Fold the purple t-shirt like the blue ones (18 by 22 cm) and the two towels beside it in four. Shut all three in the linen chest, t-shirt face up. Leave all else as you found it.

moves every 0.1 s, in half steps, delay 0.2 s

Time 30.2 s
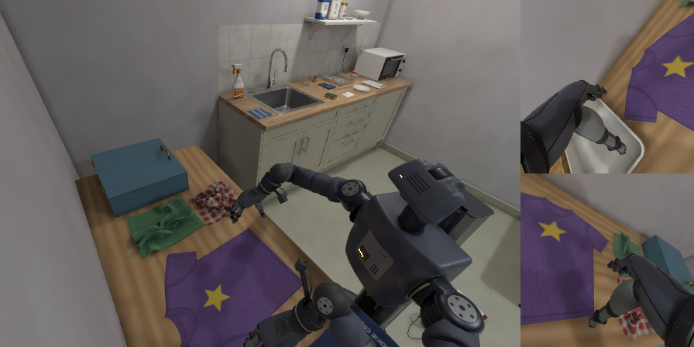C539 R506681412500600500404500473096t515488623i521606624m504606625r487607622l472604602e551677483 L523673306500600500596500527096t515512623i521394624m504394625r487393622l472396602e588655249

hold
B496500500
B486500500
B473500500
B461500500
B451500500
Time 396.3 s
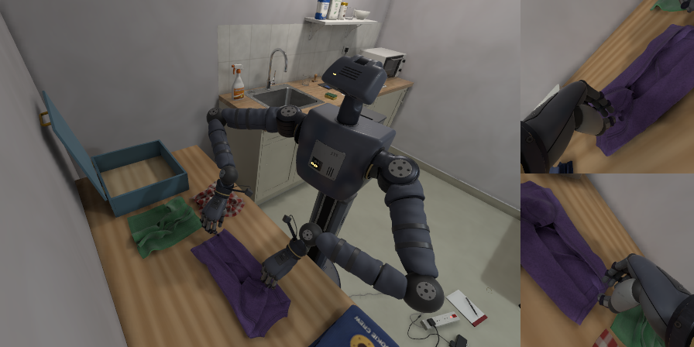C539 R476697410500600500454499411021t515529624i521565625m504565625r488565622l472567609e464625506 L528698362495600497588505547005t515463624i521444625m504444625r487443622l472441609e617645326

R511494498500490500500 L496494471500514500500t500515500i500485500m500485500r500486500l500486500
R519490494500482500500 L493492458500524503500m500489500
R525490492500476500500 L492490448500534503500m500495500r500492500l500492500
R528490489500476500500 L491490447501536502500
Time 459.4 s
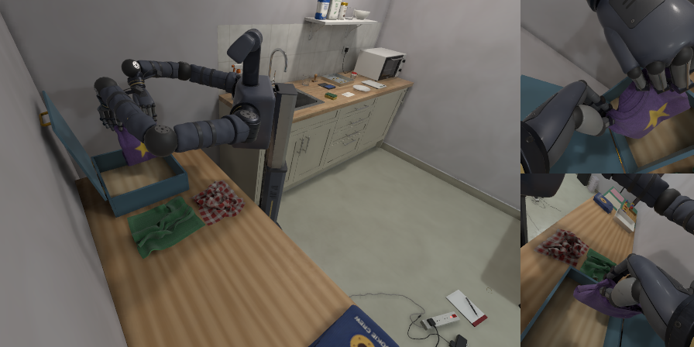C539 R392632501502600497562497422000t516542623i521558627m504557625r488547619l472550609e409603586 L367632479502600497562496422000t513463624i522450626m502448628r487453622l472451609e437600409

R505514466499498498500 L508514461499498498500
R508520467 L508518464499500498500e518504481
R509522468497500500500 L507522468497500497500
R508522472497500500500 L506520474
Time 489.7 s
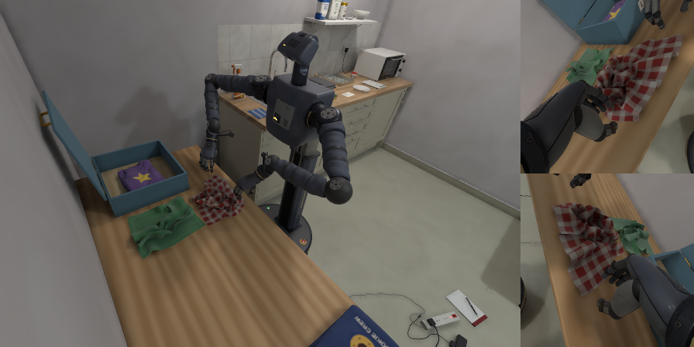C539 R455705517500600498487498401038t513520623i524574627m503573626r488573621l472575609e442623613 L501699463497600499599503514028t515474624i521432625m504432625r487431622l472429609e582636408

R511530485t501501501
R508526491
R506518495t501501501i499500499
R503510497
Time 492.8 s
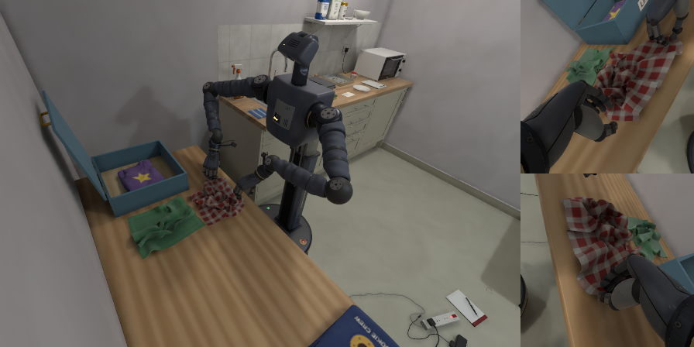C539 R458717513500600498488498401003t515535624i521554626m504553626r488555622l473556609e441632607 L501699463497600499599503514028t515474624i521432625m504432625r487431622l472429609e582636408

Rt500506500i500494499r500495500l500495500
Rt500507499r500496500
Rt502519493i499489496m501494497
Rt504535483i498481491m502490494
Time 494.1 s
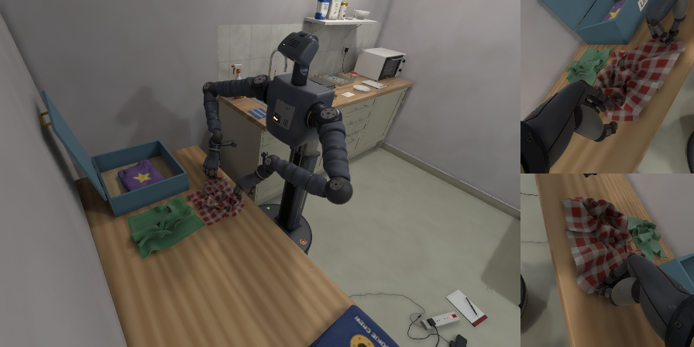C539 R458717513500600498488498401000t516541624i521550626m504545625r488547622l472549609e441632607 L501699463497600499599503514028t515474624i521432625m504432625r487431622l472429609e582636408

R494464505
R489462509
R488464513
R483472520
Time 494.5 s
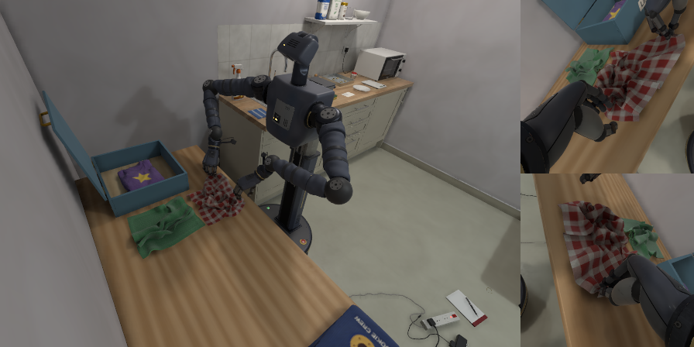C539 R457711514500600498488498401000t515542624i521550626m504545625r488547622l472549609e441628609 L501699463497600500599503514028t515474624i521432625m504432625r487431622l472429609e582636408

R477480525
R474486528
R475488529
R475490529e511474525
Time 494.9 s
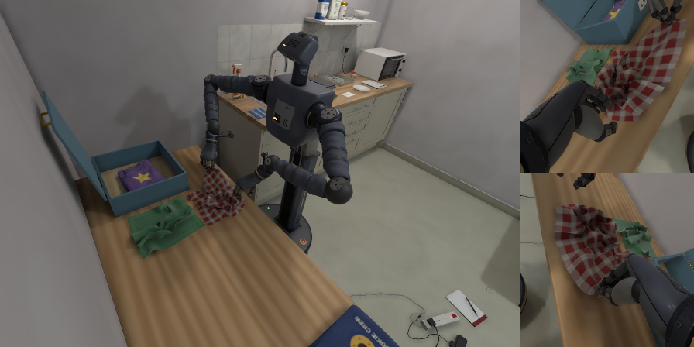C539 R452705519500600498488498401000t515542624i521550626m504545625r488547622l472549609e443622616 L501699463497600500599503514028t515474624i521432625m504432625r487431622l472429609e582636408

R474492531
R474492531
R475494532
R475496532
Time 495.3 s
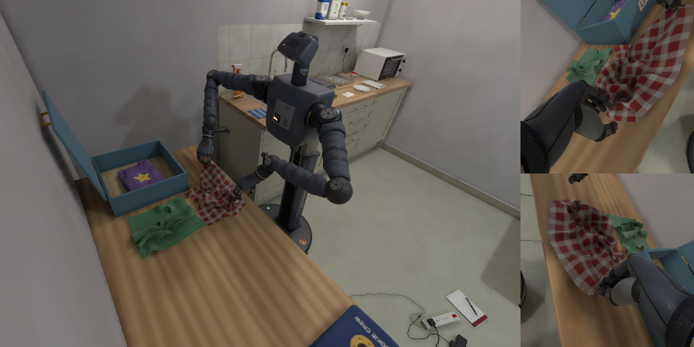C539 R447702525500600498488498401000t515542624i521550626m504545625r488547622l472549609e446617622 L501699463497600500599503514028t515474624i521432625m504432625r487431622l472429609e582636408

R477496531
R480496528
R481496524
R484498519
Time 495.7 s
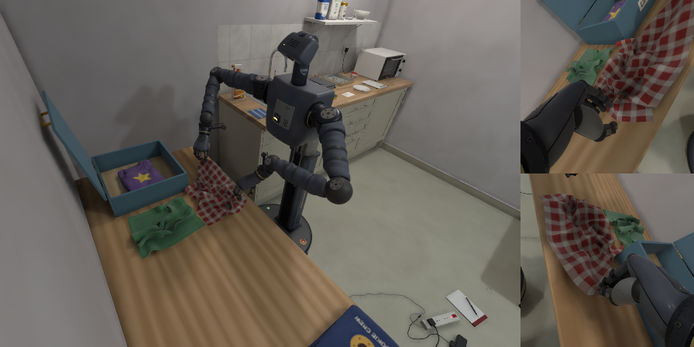C539 R442701532500600498488498401000t515542624i521550626m504545625r488547622l472549609e449615626 L501699463497600500599503514028t515474624i521432625m504432625r487431622l472429609e582636408

R489500512
R495500507
hold
hold
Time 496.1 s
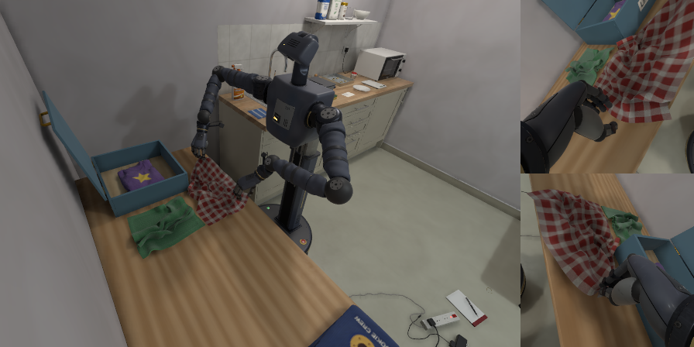C539 R439701536500600498488498401000t515542624i521550626m504545625r488547622l472549609e452614629 L501699463497600499599503514028t515474624i521432625m504432625r487431622l472429609e582636408

hold
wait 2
R492496499
R483494499500498500500
R475490498500496500500
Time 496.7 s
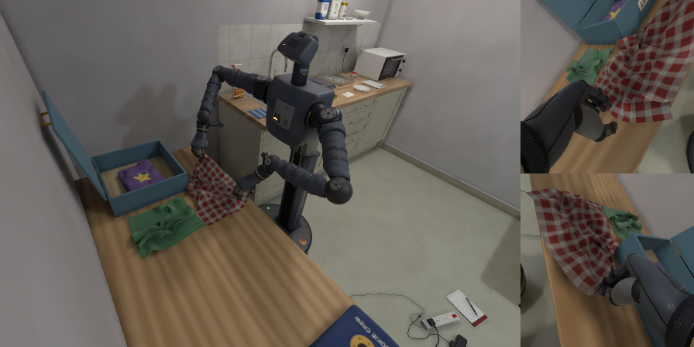C539 R438701536500600498488498401000t515542624i521550626m504545625r488547622l472549609e452614629 L501699463497600499599503514028t515474624i521432625m504432625r487431622l472429609e582636408

R467486499500494500500
R465486499500494500500
R466484498500494500500
R468482496500492500500
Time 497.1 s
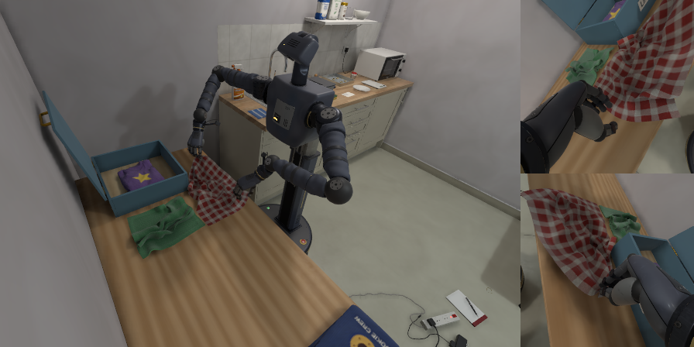C539 R432699536500600498491498400000t515542624i521550626m504545625r488547622l472549609e451614628 L501699463497600500599503514028t515474624i521432625m504432625r487431622l472429609e582636408

R468480496498492501500
R468480493500494500500
R468480493500496500500
R469478492500496500500
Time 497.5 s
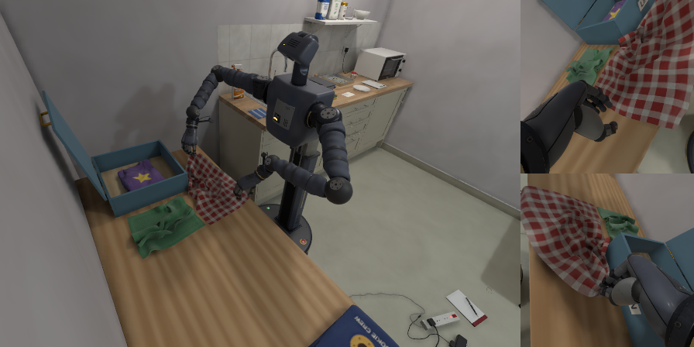C539 R424694535500600498497498400000t515542624i521550626m504545625r488547622l472549609e449613626 L501699463497600500599503514028t515474624i521432625m504432625r487431622l472429609e582636408

R471476494500494500500
R472474492500494500500
R472474492500496500500
R477476491500496500500
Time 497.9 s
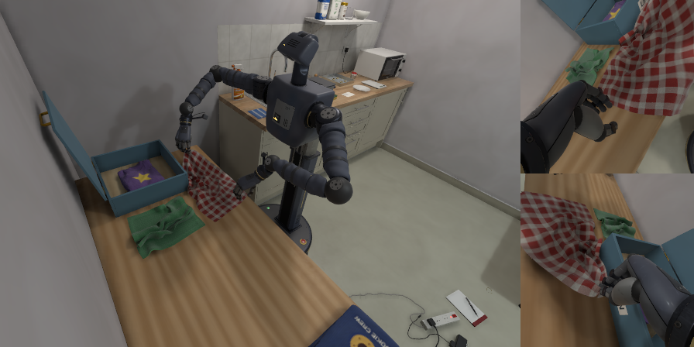C539 R418689533500600498501498400000t515542624i521550626m504545625r488547622l472549609e448613624 L501699463497600500599503514028t515474624i521432625m504432625r487431622l472429609e582636408

R481480493500496500500
R486486496
R492490497500498500500
R496494498
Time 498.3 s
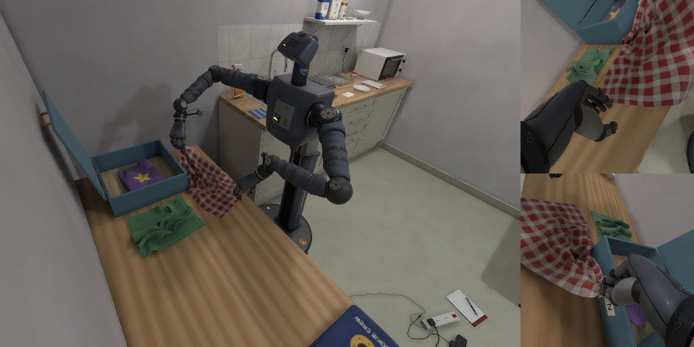C539 R413685532500600498504498400000t515542624i521550626m504545625r488547622l472549609e446612622 L501699463497600499599503514028t515474624i521432625m504432625r487431622l472429609e582636408

hold
hold
hold
hold
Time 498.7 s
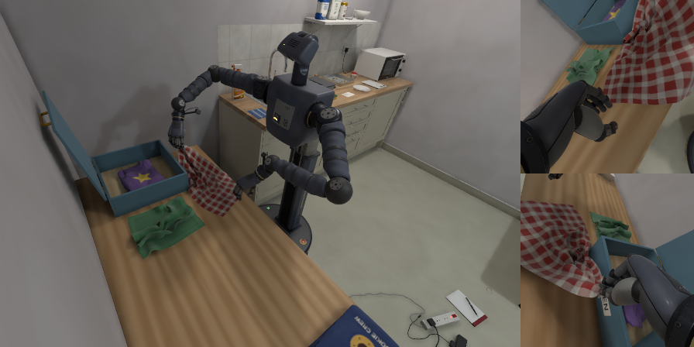C539 R412684531500600498505498400000t515542624i521550626m504545625r488547622l472549609e446612621 L501699463497600500599503514028t515474624i521432625m504432625r487431622l472429609e582636408

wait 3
R505488496 L502494496
R508478493e500488503 L505486490
R512466490500502500500 L507478483
R517456486500504500500 L509472479
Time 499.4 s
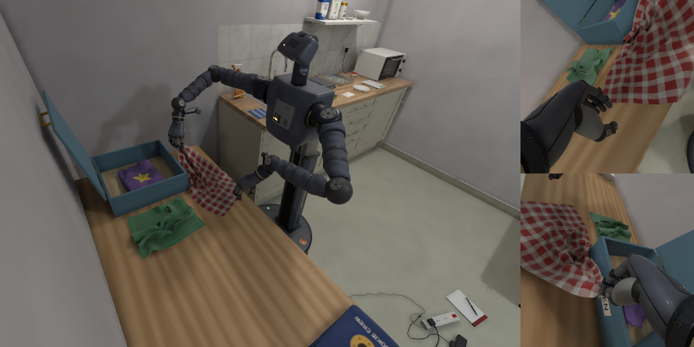C539 R412683531501600498505498400000t515542624i521550626m504545625r488547622l472549609e446612621 L501698462497600499599503514028t515474624i521432625m504432625r487431622l472429609e582636408

R519452486500504500500 L510470478502500499500
R518452484500504500500 L509468477
R518454484500504500500 L509470479499500498500
R518454484 L509472479
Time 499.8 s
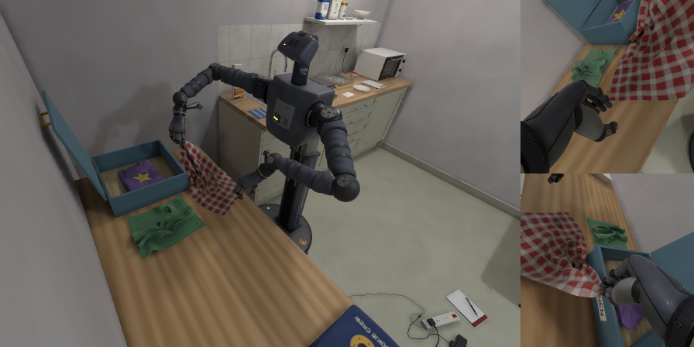C539 R416674528500600498503498400000t515542624i521550626m504545625r488547622l472549609e446609622 L502693458497600500599503514028t515474624i521432625m504432625r487431622l472429609e587630407

R517452483500504500500 L507472478500500497500
R518454481 L507470478
R518454481500502500500 L507470478
R518454481500504500500 L507472478502500499500
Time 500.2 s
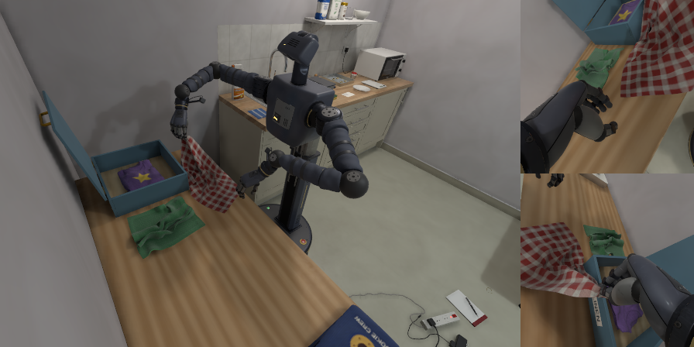C539 R420664525500600499500499400000t515542624i521550626m504545625r488547622l472549609e447607622 L504686453499600500599501514028t515474624i521432625m504432625r487431622l472429609e592625406

R517454480500504500500e496482493 L507472478
R517454480500504500500e494480487 L507472478
R517454480e494482487 L507472478499502498500
R517456480499502498500 L507472478e521474500
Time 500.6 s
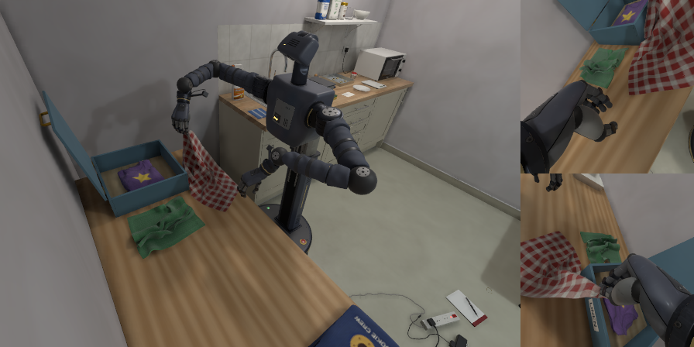C539 R423653521500600499497499400000t515542624i521550626m504545625r488547622l472549609e446605621 L506680448499600500599501514028t515474624i521432625m504432625r487431622l472429609e597621406

R517456477497502500500 L507472478500502500500
R517456477 L507474478500502500500
R517456477 L507474475500504500500
R519456476499502498500 L506474474
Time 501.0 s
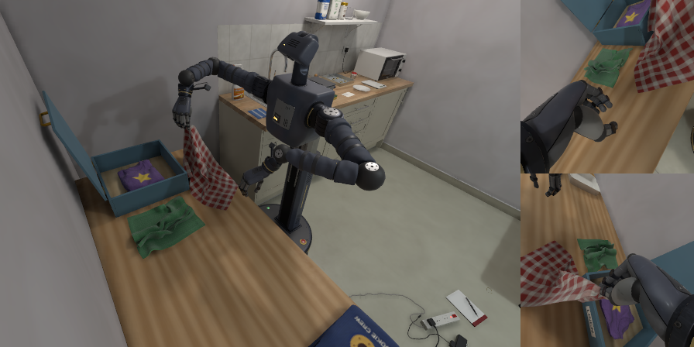C539 R428642515500600498495498400000t515542624i521550626m504545625r488547622l472549609e444600617 L508673443500600500599500512028t515474624i521432625m504432625r487431622l472429609e603615407

R519458476 L506474476500502500500
R519458479498502501500 L506472476500504500500
R519456479498502501500 L506474476
R519456476497502500500 L506474479500502500500
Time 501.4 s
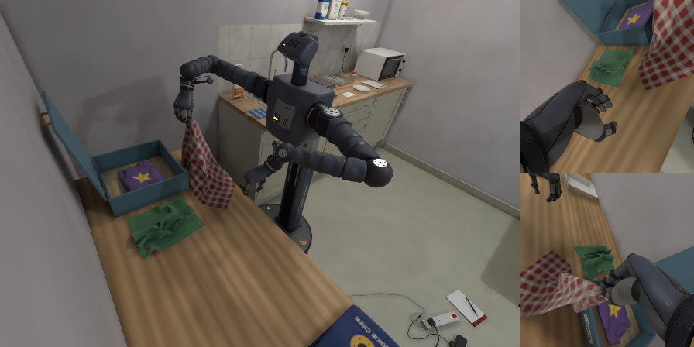C539 R432632510500600497494497400000t515542624i521550626m504545625r488547622l472549609e442596613 L509667437500600500600500510028t515474624i521432625m504432625r487431622l472429609e608612408

R519456476 L506474479500502500500
R517458477500502500500 L506474479500504500500
R517456477e497470476 L504476480
R517456477497502500500e500470479 L503476482500502500500
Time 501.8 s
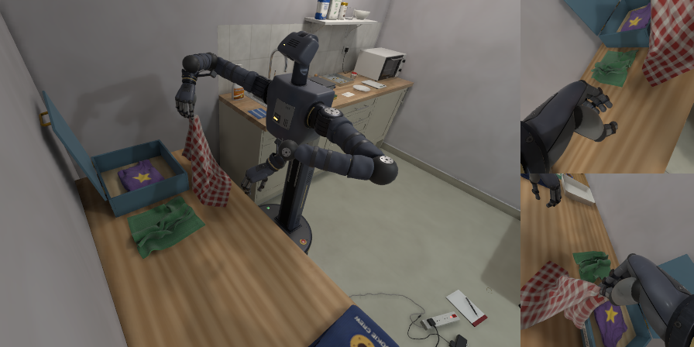C539 R435624505500600496493496400000t515542624i521550626m504545625r488547622l472549609e441593609 L510662433500600500600500508028t515474624i521432625m504432625r487431622l472429609e611611409

R519456479497504500500 L504474483500504500500
R519456479 L504474486
R516454478 L504474489500504500500
R514454480497502500500 L502474487500504500500
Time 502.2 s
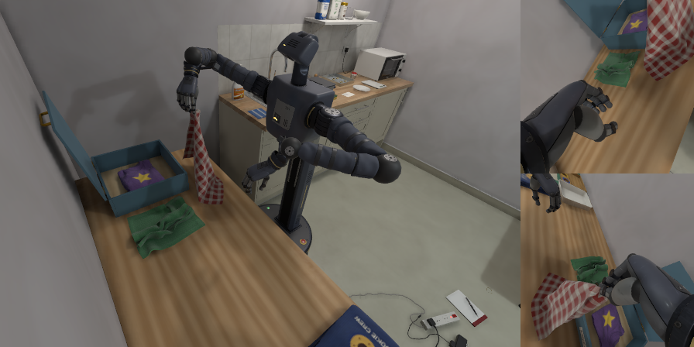C539 R439614500500600495491495400000t515542624i521550626m504545625r488547622l472549609e441587604 L511656429500600500600500505028t515474624i521432625m504432625r487431622l472429609e613610410

R513456478 L502474487500504500500
R514454477498502501500 L502476490500504500500
R513454478498502501500e506468474 L502476490500504500500
R513454478497502500500e507470478 L502474490500504500500
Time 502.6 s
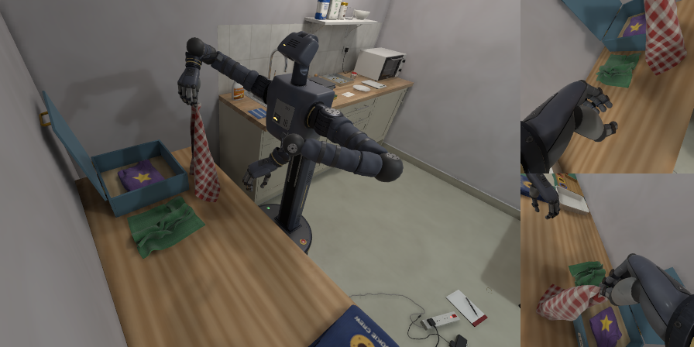C539 R443604495500600494490494401000t515542624i521550626m504545625r488547622l472549609e441581598 L512650426500600500600500502028t515474624i521432625m504432625r487431622l472429609e614609410

R510454478e506474476 L503474492500504500500
R510456478 L502476493500504500500
R510458481498502501500 L500478494500504500500
R507464483 L500482497
